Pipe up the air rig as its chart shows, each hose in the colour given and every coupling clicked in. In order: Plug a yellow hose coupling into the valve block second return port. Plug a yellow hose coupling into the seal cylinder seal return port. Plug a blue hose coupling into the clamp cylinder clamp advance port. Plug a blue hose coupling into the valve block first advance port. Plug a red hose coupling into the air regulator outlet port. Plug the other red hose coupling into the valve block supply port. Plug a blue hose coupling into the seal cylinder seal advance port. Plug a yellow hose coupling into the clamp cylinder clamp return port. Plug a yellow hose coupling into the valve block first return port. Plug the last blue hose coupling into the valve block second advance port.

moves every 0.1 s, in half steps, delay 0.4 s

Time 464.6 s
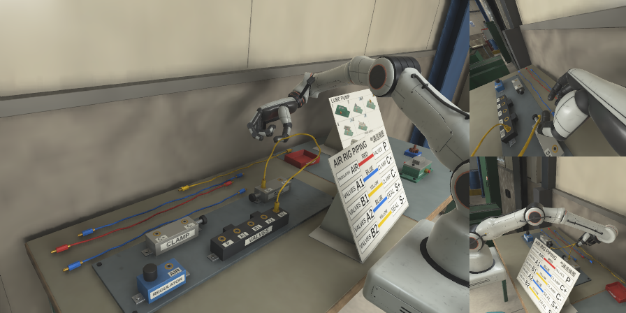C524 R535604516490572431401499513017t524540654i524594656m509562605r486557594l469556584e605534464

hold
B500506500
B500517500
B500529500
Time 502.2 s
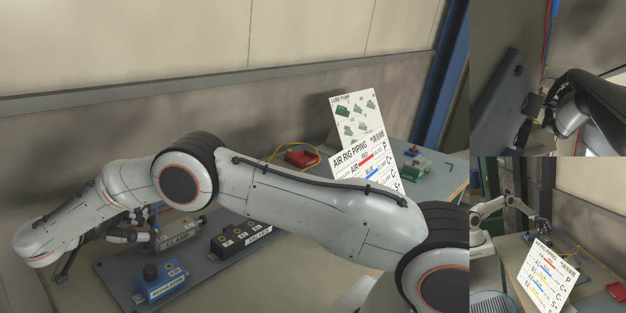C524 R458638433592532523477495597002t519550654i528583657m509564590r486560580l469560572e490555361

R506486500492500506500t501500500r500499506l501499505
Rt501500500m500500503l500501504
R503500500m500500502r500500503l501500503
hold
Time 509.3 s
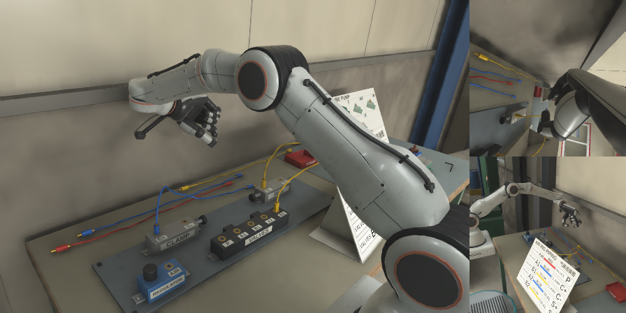C524 R494596499576564507496495600017t524540655i524594656m509561605r486557594l470555584e520525390

R558576543499500507500
R549584532497498506500
R543592524496496504500
R536598514494496503500
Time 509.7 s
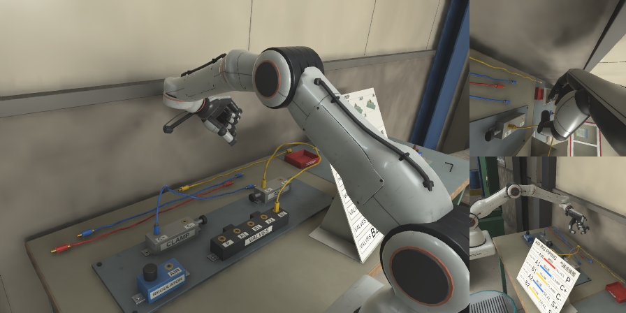C524 R509603514571570506497494600017t524540655i524594656m509561605r486557594l470555584e528526398

R529600507494498503500
R520588502497498503500
R508570500499496504500
R500544497
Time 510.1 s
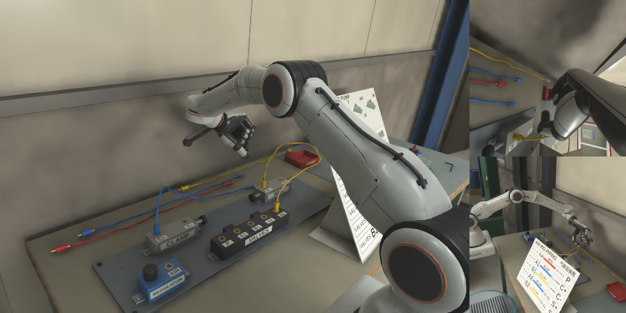C524 R520621522568573504497497600017t524540655i524594656m509561605r486557594l470555584e532533405

R500518497
hold
hold
hold
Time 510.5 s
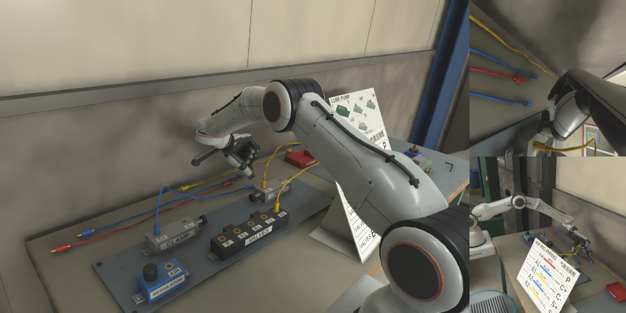C524 R525640524567574502496501600017t524540655i524594656m509561605r486557594l470555584e533542409

hold
hold
R500496497
R498496496
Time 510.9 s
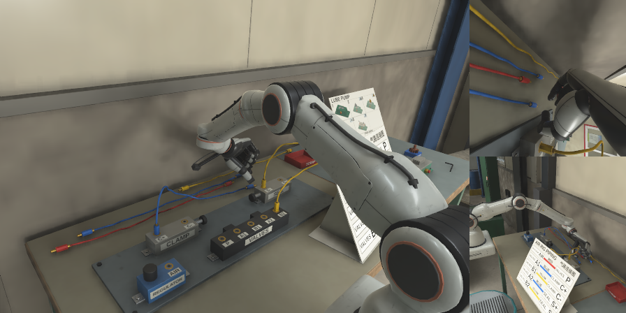C524 R525642524567575503495501600017t524540655i524594656m509561605r486557594l470555584e533543409

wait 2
R501500499
R503502500
R510520501
R516538504501500499500
R516542504
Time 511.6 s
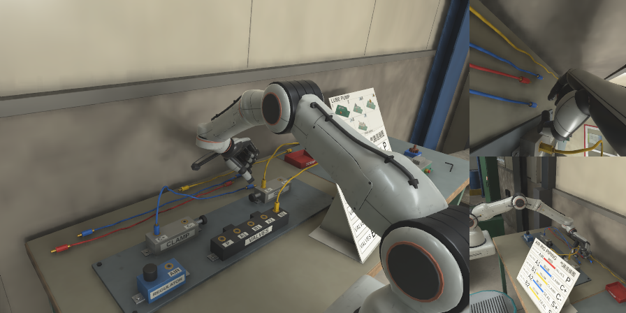C524 R524642524567575503495500600017t524540655i524594656m509561605r486557594l470555584e533542409

R509534503
R503526500501496501500
R499520499501492501500
R493508502501482501500
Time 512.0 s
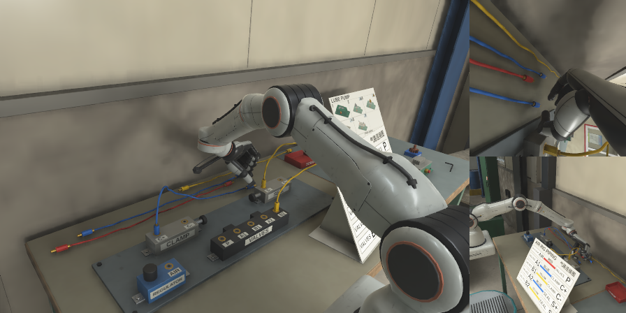C524 R527648524567574503496500600017t524540655i524594656m509561605r486557594l470555584e533547411

R489500506500474500500
R486500506500470500500
R486500506501466501500
R486500506501464501500
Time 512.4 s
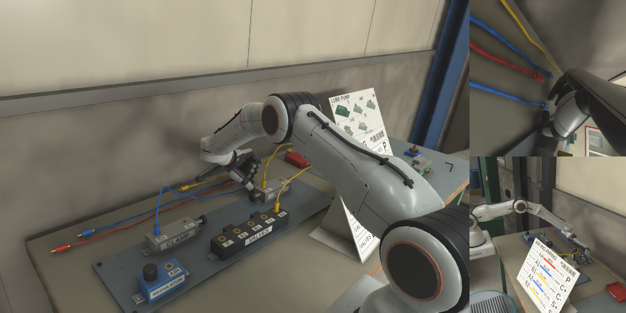C524 R527653525567574505493500600017t524540655i524594656m509561605r486557594l470555584e533548411

R489500506500466500500t501501500
R489500506499468501500t502501500
R490502505500474503500
R497502497500482503500
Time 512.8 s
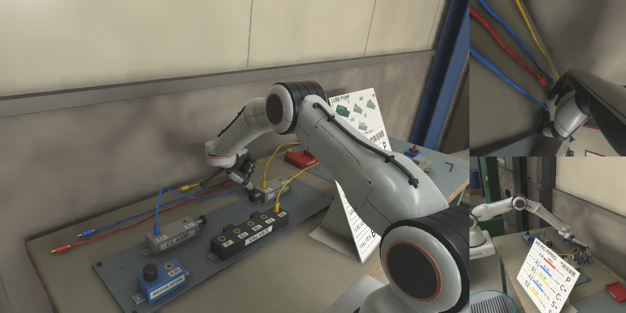C524 R524653528565574520471500596017t523539655i524594656m509561605r486557594l470555584e535542410

R504504490499490501500
R508506488i500500501
R508510488
Rt502499501
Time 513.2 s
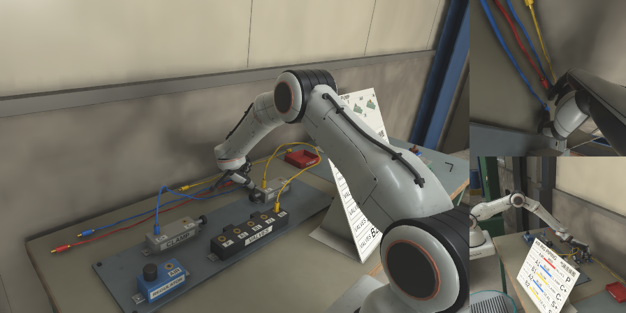C524 R521653530558574534449500586016t524540654i524593656m509561605r486557594l470555584e538536410

Ri500498500
Rt501498501
hold
Rt501501501i500496500
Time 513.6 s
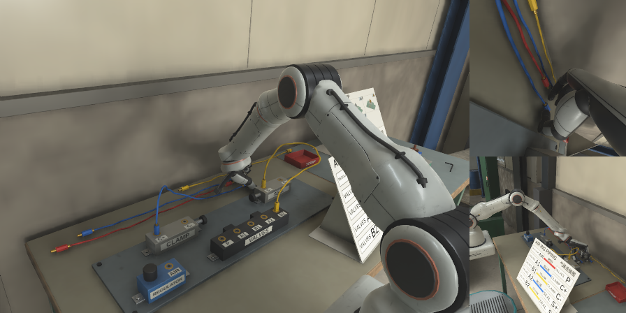C524 R521653529556574537445500584015t524541654i524595657m509561605r486557594l470555584e540534409

R508506491t501503501i501495500
R508502488i501495500
R508502488t500502500i500495500
R505502488
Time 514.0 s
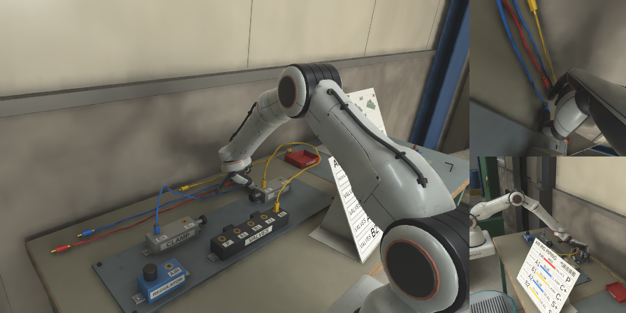C524 R521653529556574537446499584015t524541654i524595657m509561605r486557594l470555584e540534409

R504506493t501504498i502492497m500500498r500500498l500500499
R504510496t502513494i503485493m500500496r500500496l500500496
Rt502516493i503483492m500500495r500500496l501500496
R503508497t501510497i501491497m500500495r500500496l501501496
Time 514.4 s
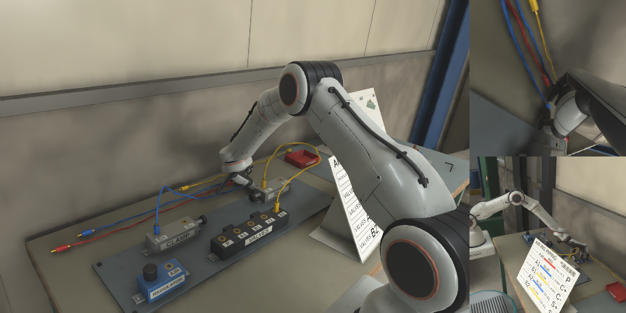C524 R522653527556574536446500584009t524545654i525590656m509561605r486557594l470555584e540533409

Rt501506499i501494499m500500495r500500496l501501496
Rt501502500i500498501m500500496r500500496
Rt501501500i500499500m500500496r500501496l500501497
Rt501508497i501493497m500500496r499501496l500501497
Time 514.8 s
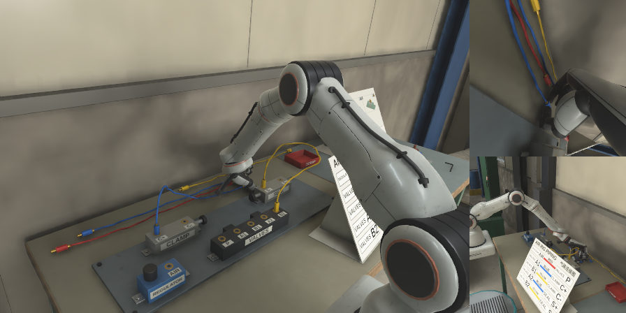C524 R522654526556574536446500584000t524550652i526582653m509561600r486557590l470556581e540533409

Rt503516493i503486493m500500496r499501496l500501497
Rt503518492i503484492m500501497r499501497l500501497
Rt503521491i503481491m500501497r500501497l500501498
Rm500502498r500502498
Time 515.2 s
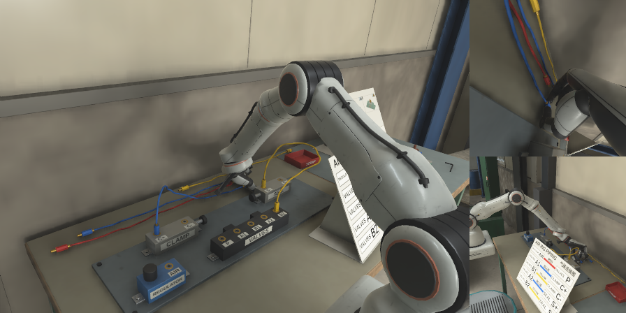C524 R522654526556575536446500584000t524550652i526582654m509562595r486558585l470557576e540533409

Ri501481490l500501499
Ri494484491m500501499r500502499
hold
Rt506522489i503481489
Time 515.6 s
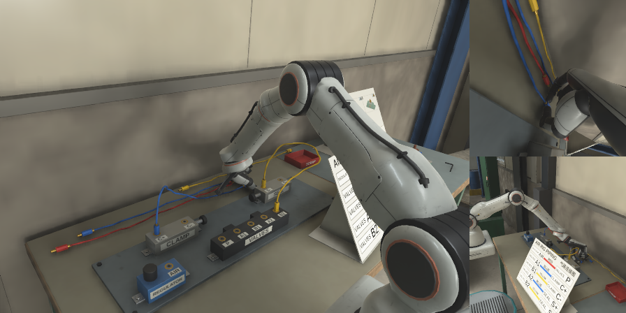C524 R522652527556574537446499584000t525552653i533580654m509563590r486559581l469559573e540533409

hold
hold
Rt505522488m498495500r499501499
hold
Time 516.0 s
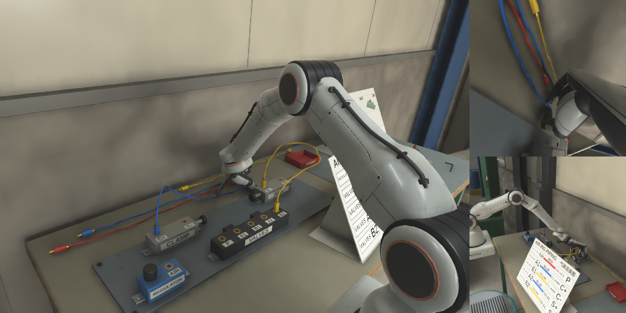C524 R521653526555575537445499584001t521550654i526580655m509564589r486561580l469560572e540532408

Rm499495501
Rm500497502
hold
hold
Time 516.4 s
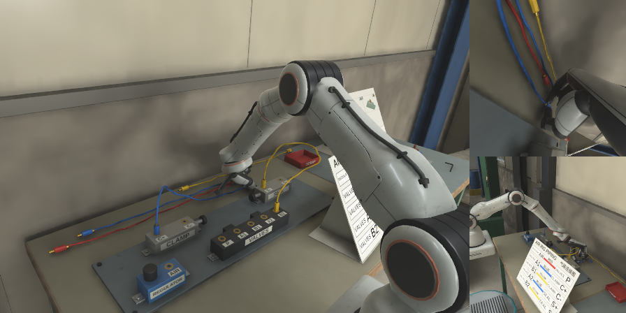C524 R521653527556575537445500584000t521550654i527580655m508560589r485561579l469560572e540532409

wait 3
R506484497497504497500
R504454498494506495500
R497416503496506496500
R490394502497508500500
R486384498499508501500
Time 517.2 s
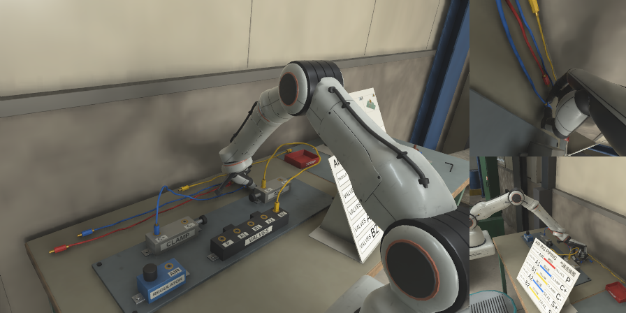C524 R521653527556575537446500584000t521550654i527580655m508557591r485561579l469560572e540532409

R486386492496508502500
R485388486494508503500
R484388482492508503500
R485394472486506503500
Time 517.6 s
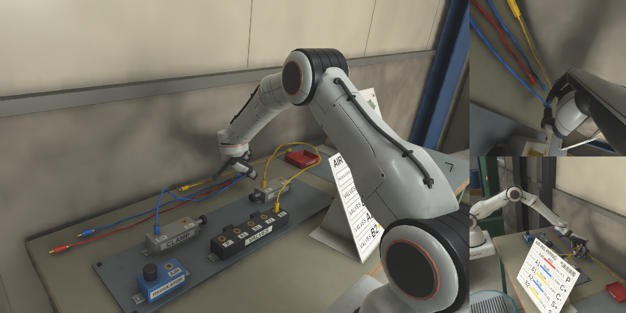C524 R521639527558575532449503586000t521551654i527580655m508557591r485561579l469560572e541525405

R485396467482502505500
R486404457478500507500
R485416451473498508500
R487428447469494510500
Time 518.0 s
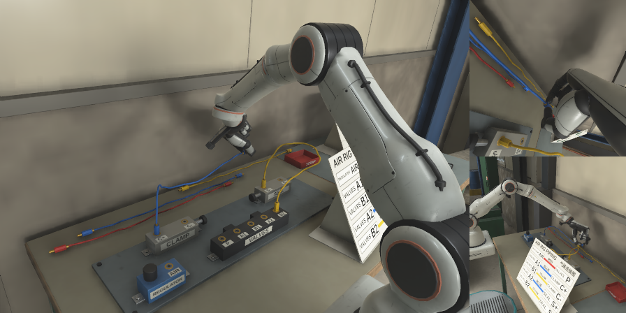C524 R517613523558577525453506588000t521551654i527580655m508557591r485561579l469560572e543512396

R489444444465492511500
R491460445464490513500
R492472447465488514500
R492482449467486515500
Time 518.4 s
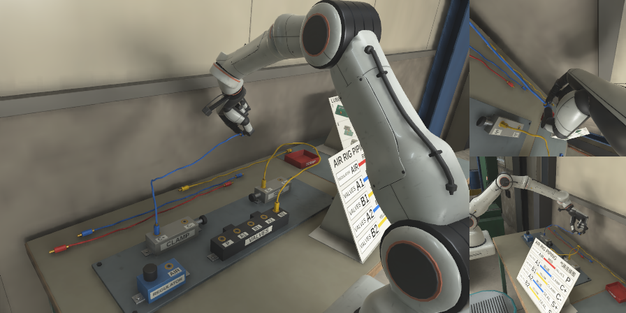C524 R514596515555582516452516586000t521551654i527580655m508557591r485561579l469560572e545506391

R494488451467484515500
R497500453467484515500
R497506453467484518500
R498512455467484518500
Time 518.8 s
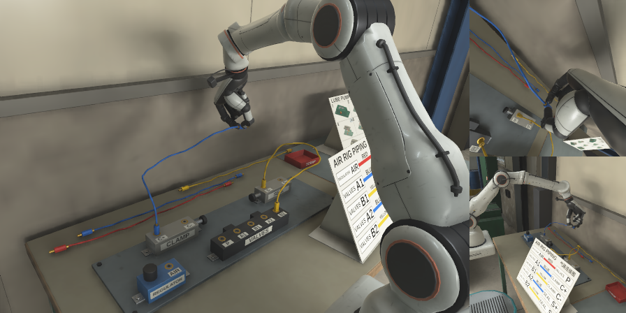C524 R511588501546589498441532574000t521551654i527580655m508557591r485561579l469560572e549503389

R498514455468482517500
R498522458470484518500
R498526458470484521500
R501532457470484521500
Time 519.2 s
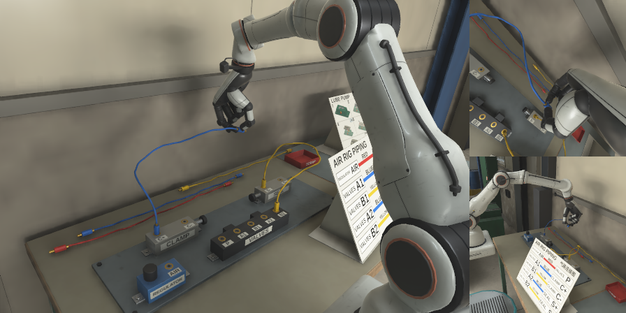C524 R510588492539591485430540560000t521551654i527580655m508557591r485561579l469560572e551504391

R500536459471484520500
R501542460471484520500
R501548457470484521500
R503554456470484521500
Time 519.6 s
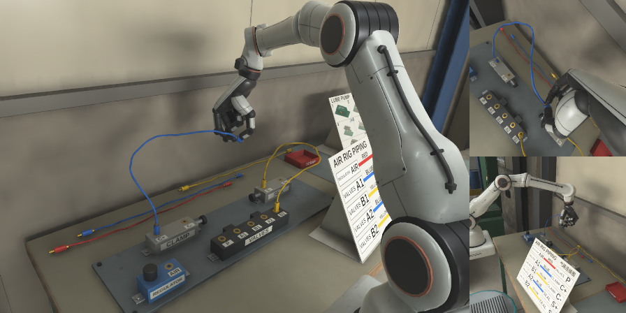C524 R509593482530591471418541541000t521551654i527580655m508557591r485561579l469560572e553507396

R503558456468486522500
R503562456471488522500
R504568455471488525500
R505570453471488525500
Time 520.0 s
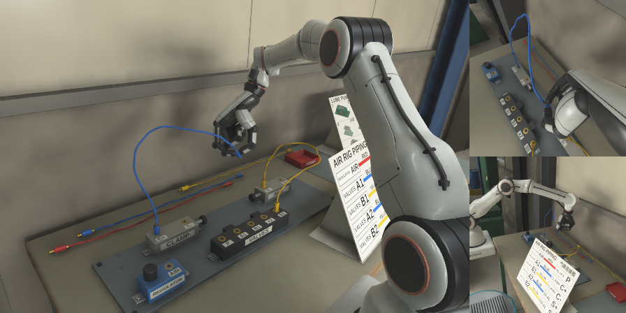C524 R509603472522586454408533519000t521551654i527580655m508557591r485561579l469560572e555516404

R505572453473490524500
R505568456475492524500
R504556460478494521500
R502538472485496513500
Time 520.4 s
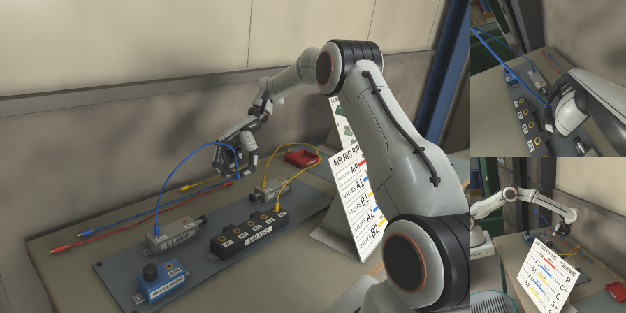C524 R509615463514579441403522505000t521551654i527580655m508557591r485561579l469560572e556524410

R502520483492498509500
R501506493
hold
hold
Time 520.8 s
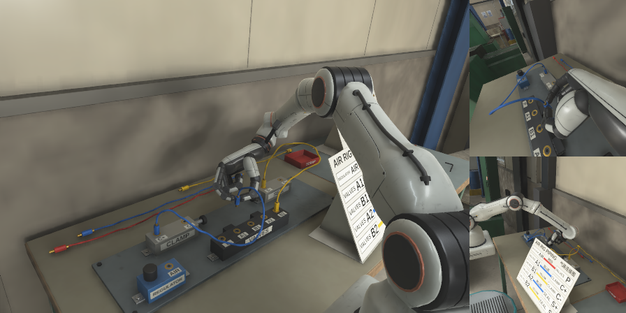C524 R510629454506569428400505496000t521551654i527580655m508557591r485561579l469560572e557537416

hold
hold
hold
hold
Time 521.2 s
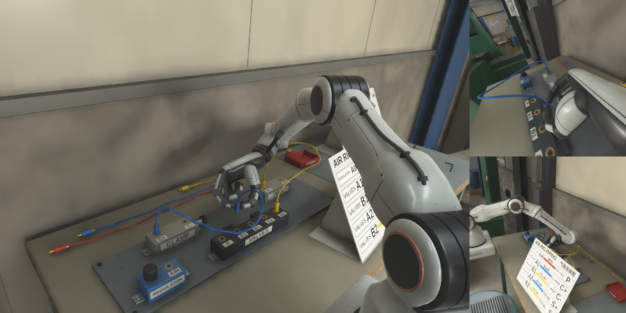C524 R510632451504566425400501495000t521551654i527580655m508557591r485561579l469560572e558540418

hold
hold
hold
hold
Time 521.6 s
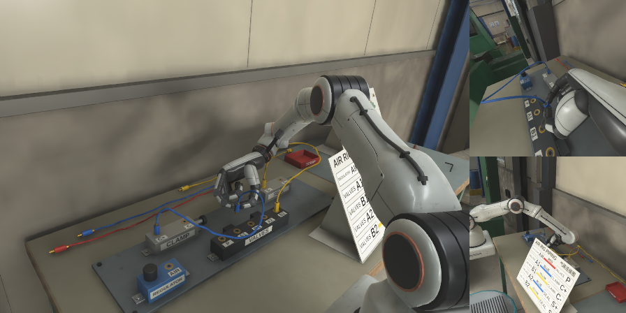C524 R510632452504566425400501495000t521551654i527580655m508557591r485561579l469560572e558540418

hold
hold
hold
hold
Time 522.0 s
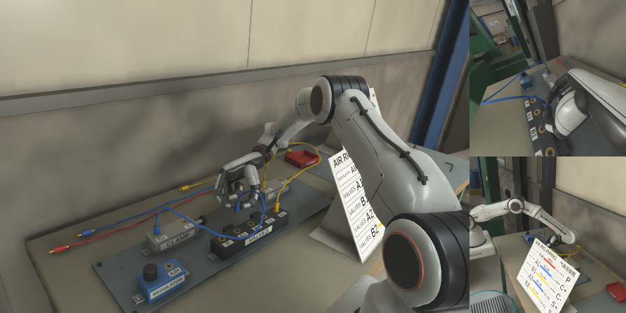C524 R510632452504566425400501495000t521551654i527580655m508557591r485561579l469560572e558540418

R499476501501500501500
R496450507503500503500
R493420513507500504500
R489402515510502504500
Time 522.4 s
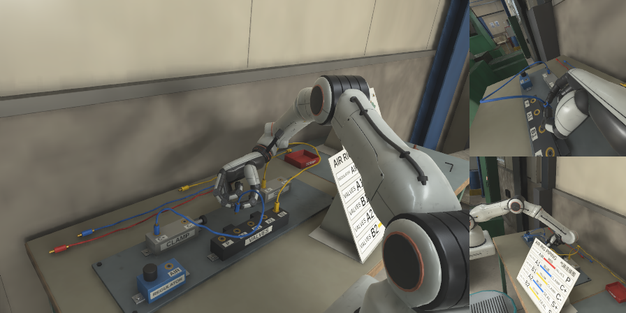C524 R510632452504566425400501495000t521551654i527580655m508557591r485561579l469560572e558540418

R489390515510502507500
R492398512510500507500
R497438506
R500488497
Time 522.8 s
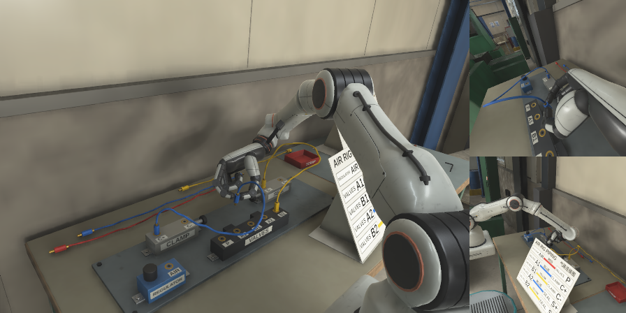C524 R509623453503568427400499495000t521551654i527580655m508557591r485561579l469560572e558535416

R507550490491500497500
R509592484487500496500
R512606481487500493500
R511598480491498495500
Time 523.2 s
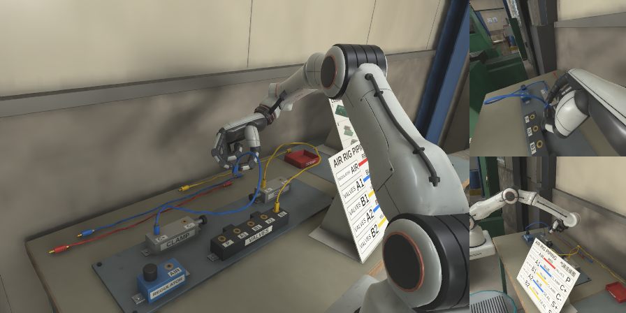C524 R507603457500574433400495496000t521551654i527580655m508557591r485561579l469560572e559524410

R509572484494498497500
R505544488497500497500
R503518494
hold
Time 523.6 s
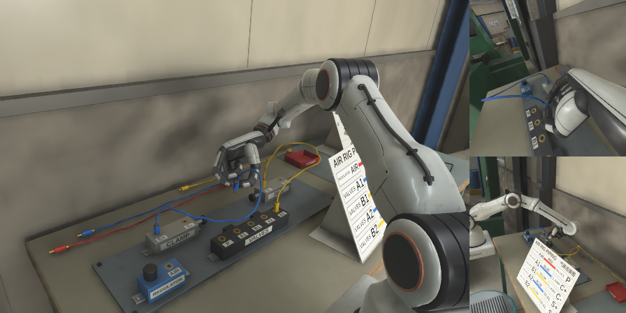C524 R509621453503568427400499496000t521551654i527580655m508557591r485561579l469560572e558536416

R501498499
hold
hold
hold
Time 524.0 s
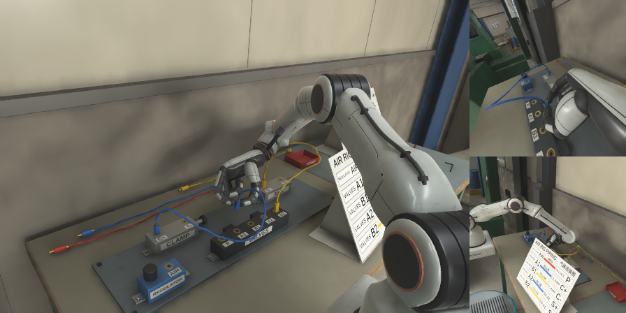C524 R510630452504566425400500495000t521551654i527580655m508557591r485561579l469560572e558539417

hold
hold
hold
hold
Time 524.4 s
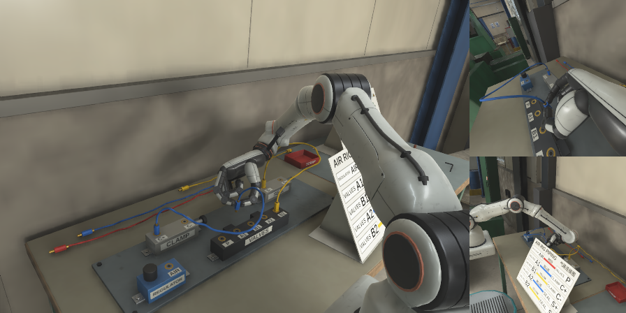C524 R510630452504566425400500495000t521551654i527580655m508557591r485561579l469560572e558539417

hold
R499504483493500496500
R500508467486500492500
R501514455480500489500
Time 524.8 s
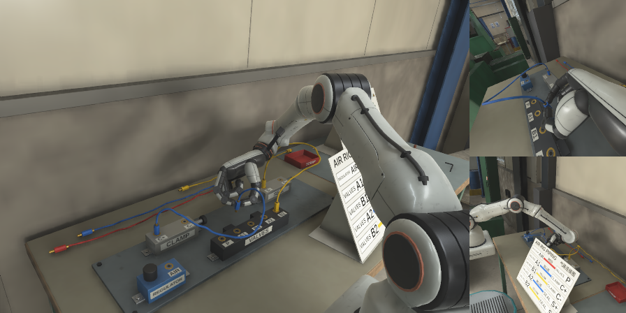C524 R510630452504566425400500495000t521551654i527580655m508557591r485561579l469560572e558539417

R502514453478500488500
R501514460483500489500
R499514472486500492500
R501514484
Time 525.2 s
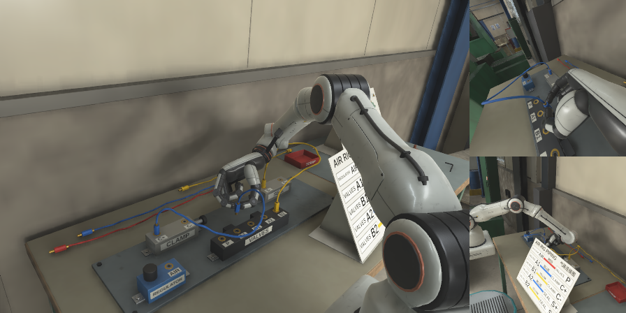C524 R510631448506562422400503495000t521551654i527580655m508557591r485561579l469560572e557539417

R501516493497498497500
R501514496
R500514497500500500500
hold
